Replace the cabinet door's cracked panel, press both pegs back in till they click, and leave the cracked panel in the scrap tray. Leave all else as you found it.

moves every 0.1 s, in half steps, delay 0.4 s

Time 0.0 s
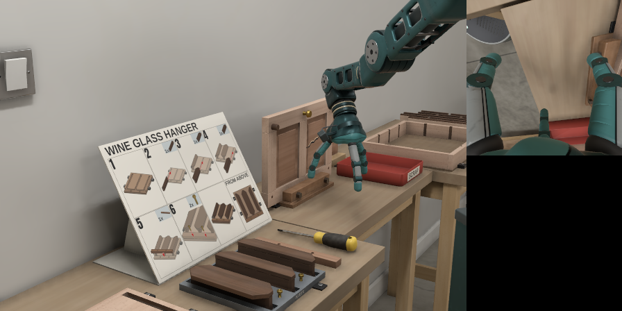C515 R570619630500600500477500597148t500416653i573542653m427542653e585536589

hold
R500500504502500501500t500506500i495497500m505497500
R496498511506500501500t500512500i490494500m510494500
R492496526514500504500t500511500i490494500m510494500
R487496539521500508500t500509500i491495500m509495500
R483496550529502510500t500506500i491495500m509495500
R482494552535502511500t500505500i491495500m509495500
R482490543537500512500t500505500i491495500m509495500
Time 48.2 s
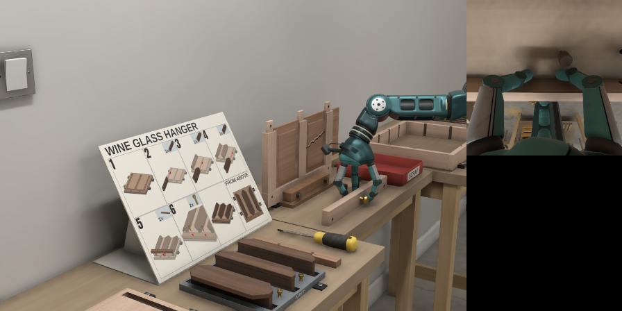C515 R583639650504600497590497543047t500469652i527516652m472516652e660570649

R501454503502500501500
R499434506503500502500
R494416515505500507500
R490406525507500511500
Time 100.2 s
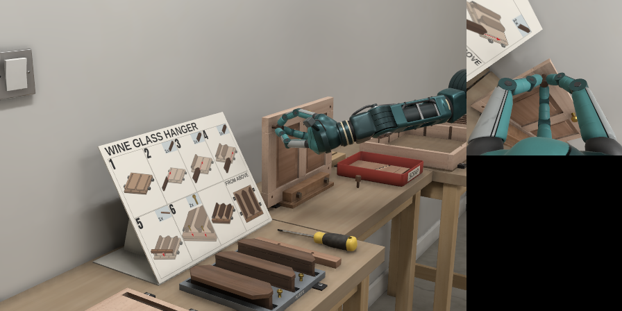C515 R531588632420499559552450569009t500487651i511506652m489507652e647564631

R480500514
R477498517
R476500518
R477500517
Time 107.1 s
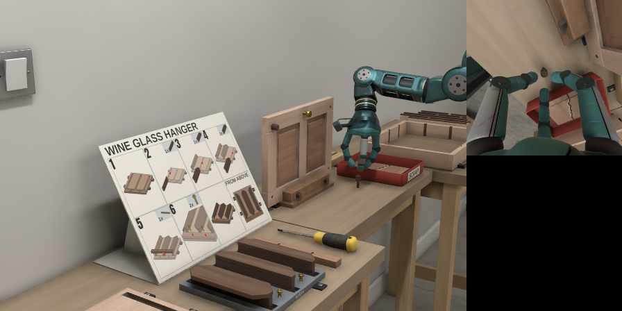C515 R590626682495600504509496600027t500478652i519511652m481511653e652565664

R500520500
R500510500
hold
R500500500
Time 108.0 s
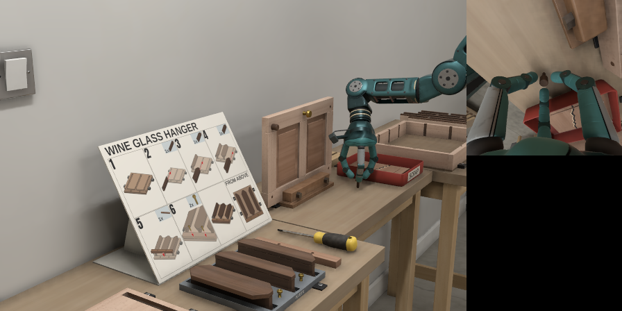C515 R590634683500600500509500600027t500478652i519511652m481511653e646561667

Rt500504500i496498500m505497500
Rt500504500i496498500m505497499
Rt500501500i498499499m503499499
Rt500504498i494497497m506496496
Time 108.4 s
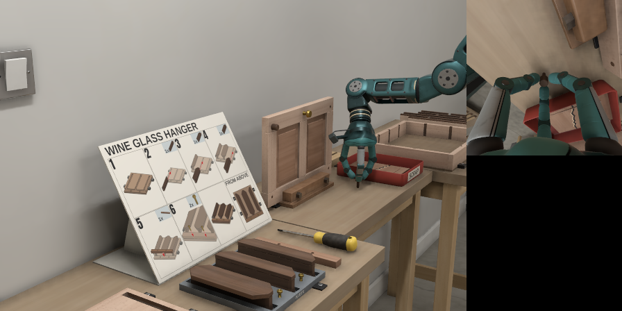C515 R590634682500600500509500600017t500483652i515509652m486508653e646561667

Rt500506497i491495495m509495495
hold
hold
R500488500t500510494i487492492m514492491
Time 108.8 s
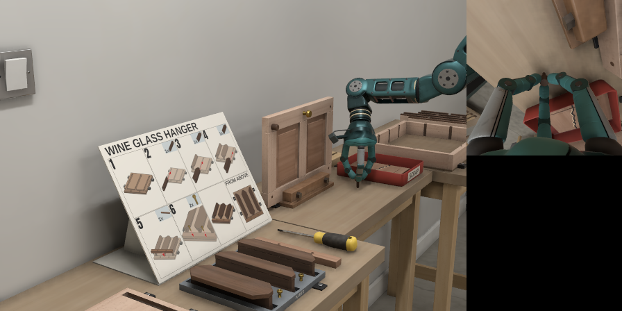C515 R590634683500600500509500600013t500485653i513508653m489507653e646561667

R500476500t500516491i479488486m521488485
R500464500501500503500t500518490i478487484m523487483
R502458501503500506500m522487484
R501462503509500512500i478487485
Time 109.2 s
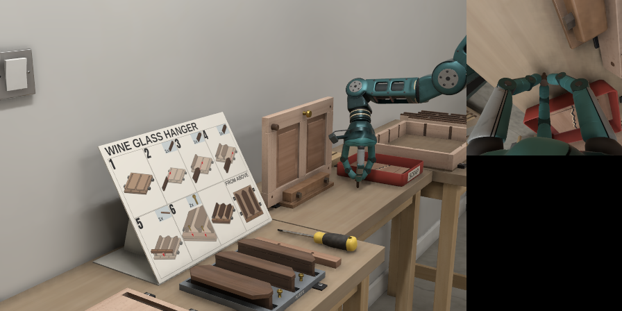C515 R590634682500600500509500600011t500485652i512507652m489506653e646561667

R502470501514500520500
R502470501519500527500
R502468504522500529500
R502466504522500529500
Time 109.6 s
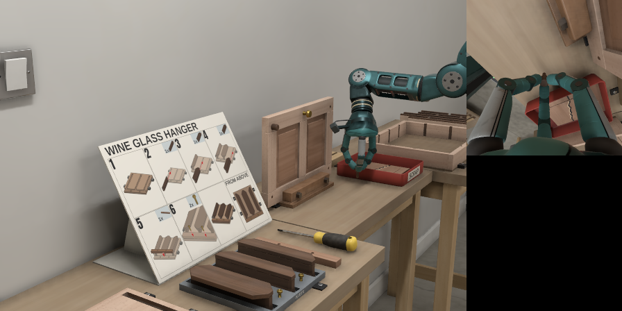C515 R589626683497600502509498600009t500486651i512507651m490506652e649563666

R502466504521500531500
R502468504523500532500
R501468503523500532500
R501468503521500531500
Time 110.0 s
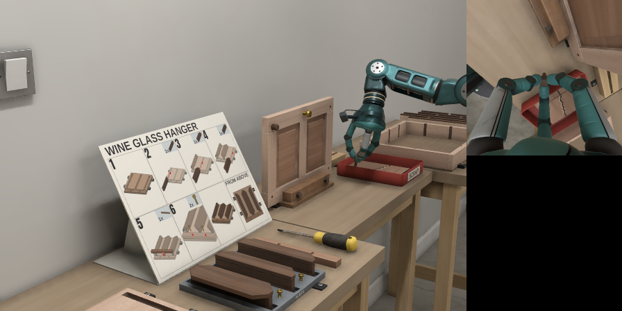C515 R589619684477596516511486598009t500486651i512507651m490506652e659568659

R501468505521500531500
R501468505524500530500
R501468503523500532500
R501470503523500532500
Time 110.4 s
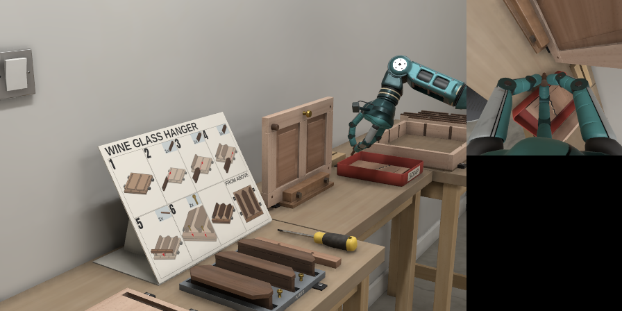C515 R589612685456584531516473595009t500486651i512507651m490506652e672572652

R501470505523500532500
R500468504523500532500
R500470504521500531500
R499470506521500531500
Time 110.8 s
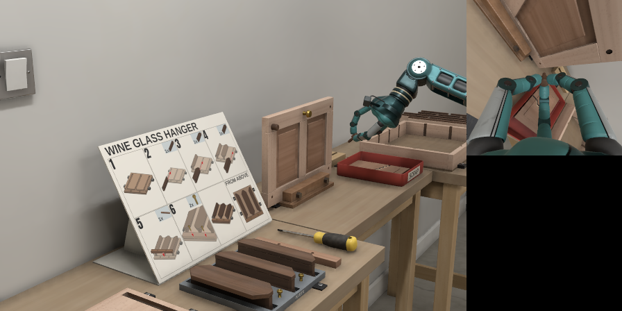C515 R589604686438565543523462590009t500486651i512507651m490506652e683574645

R495472509523500532500
R491474511523500532500
R489478512522500529500
R488480514520500525500
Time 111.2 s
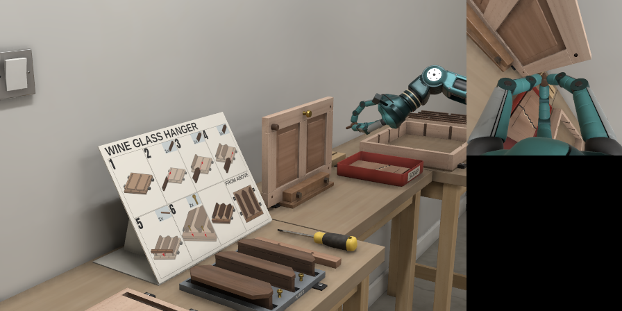C515 R588597688425541552533455583009t500486651i512507651m490506652e693573640

R488484514517500523500
R488486514511500518500
R485490514507500511500
R486494513506500506500i479486485m521487485
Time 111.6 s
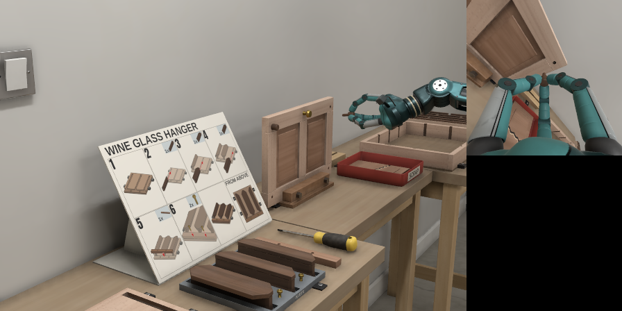C515 R586591690419515557544450575009t500486651i512507651m490506652e697572637

R488500509i479486485m521487485
R493500505t500518490i479486485m521487485
Ri479486485m521487485
Ri479486485m521487485
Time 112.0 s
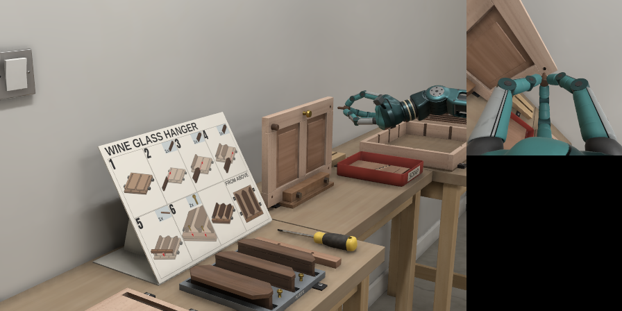C515 R583588693418501558550450571009t500486651i512507651m490506652e695573638

Ri479486485m521487485
Ri479486485m521487485
Ri479486485m521487485
Ri479486485m521487485
Ri479486485m521487485
Ri479486485m521487485
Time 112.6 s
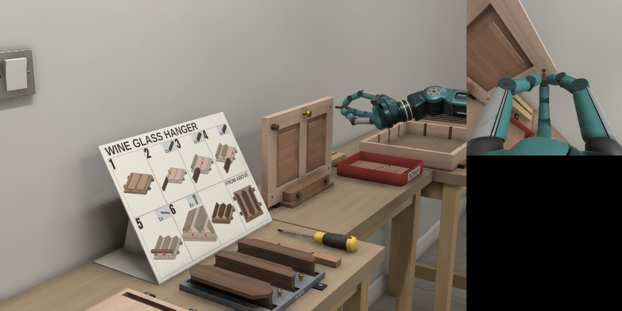C515 R582588694418500558550450571009t500486651i512507651m490506652e694573639

Ri479486485m521487485
R495502504i479486485m521487485
R491502508i479486485m521487485
R487502511i479486485m521487485
R488502509502498501500i479486485m521487485
R488500509i479486485m521487485
R489500507i479486485m521487485
R492500507i479486485m521487485
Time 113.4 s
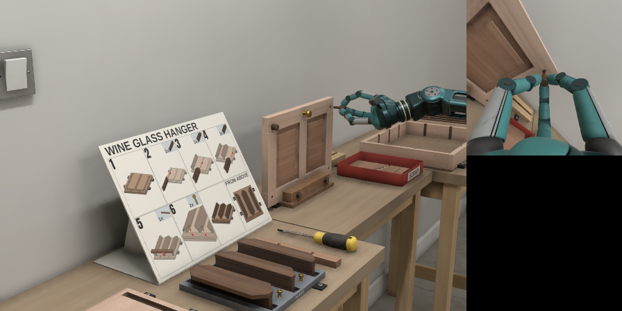C515 R580588695418500558550450571009t500486651i512507651m490506652e693573639

R492500507i479486485m521487485
Ri479486485m521487485
Ri479486486m521487486
Ri479486486m521487486
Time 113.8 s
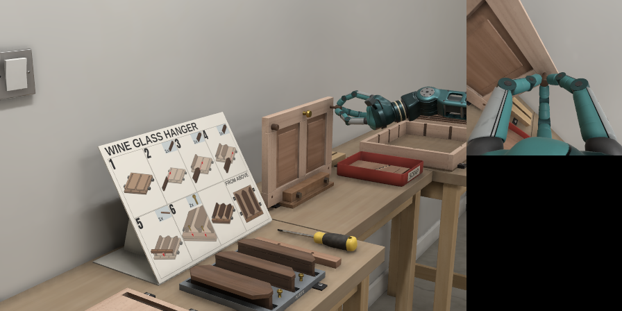C515 R578588697418499557549450571009t500486651i512507651m490506652e690573641

Ri479486485m521487485
Rt500521488i476484482m524485482
R494500503t500531477i465478466m535479466
R489500507t500534474i461476460m539477460
R484500512t500534473i461476459m539477459
R480500514t500534474i461476460m538477460
R480500514i461475459m538477460
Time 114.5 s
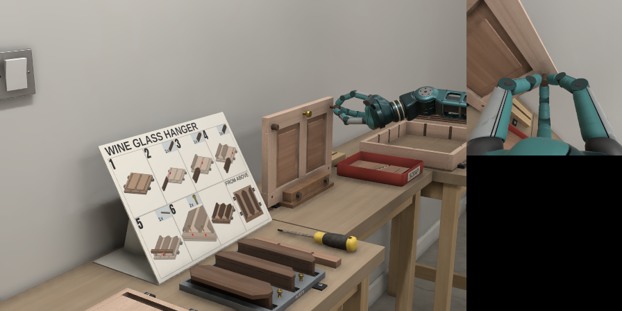C515 R577588697418499557549450571009t500486651i512507651m490506652e689573642

R479500516i461475460m538477461
R479500516i461475460m538477461
R478500515t500533475m539477458
hold
